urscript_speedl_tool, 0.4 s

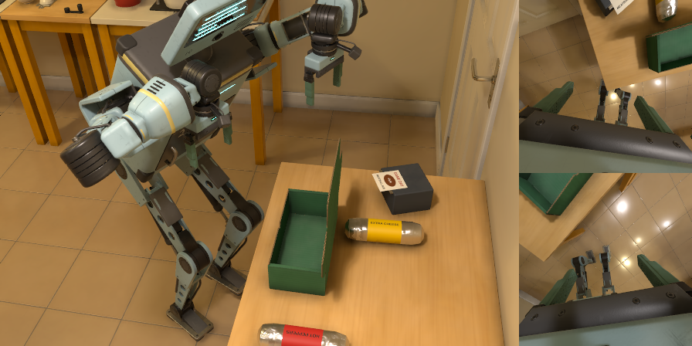R -168 888 1177, 0 100 0, -66 0 -75, 110. L 130 850 1373, 0 100 0, -66 0 -75, 110. Base. Camera 1132, -3 63 77, 100 5 0

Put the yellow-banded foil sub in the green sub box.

speedl(in_tool([0.000, 0.000, 0.000, 0.00, 0.00, 0.00]), a=5) # right
rq_move(0) # right
speedl(in_tool([0.000, 0.000, 0.000, 0.00, 0.00, 0.00]), a=5) # left
rq_move(0) # left
set_base([0.106, -0.156, 0.215])
